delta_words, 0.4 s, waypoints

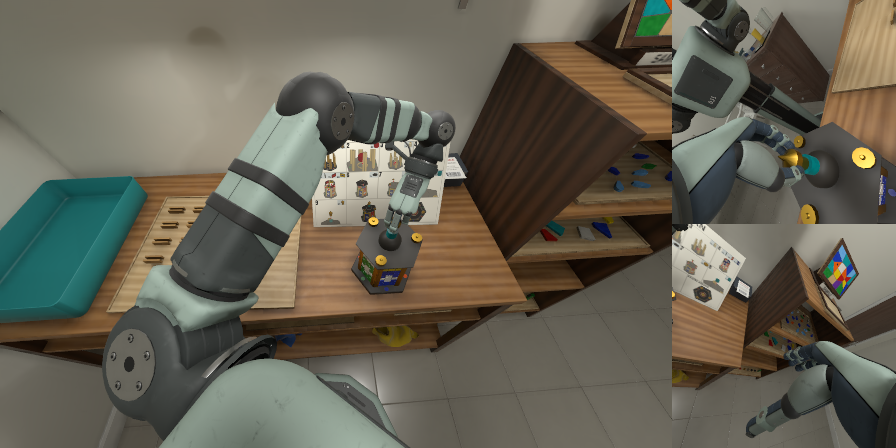R 401 262 81, 0 100 1, 55 -1 84, 81, tips 13 -10 103, 18 89 104, 3 90 105, -11 90 102. L 132 449 349, 1 100 -1, 48 1 88, 21, tips 12 -22 104, 20 -55 105, 5 -57 105, -9 -36 47. Base. Head 33 53. Camera 683, 0 80 60, 100 0 0

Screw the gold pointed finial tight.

R right 0 tipaway 0 L up 1 away 2 cw 40 close 15t501489497i499505498m500507497r500500500 B500500500
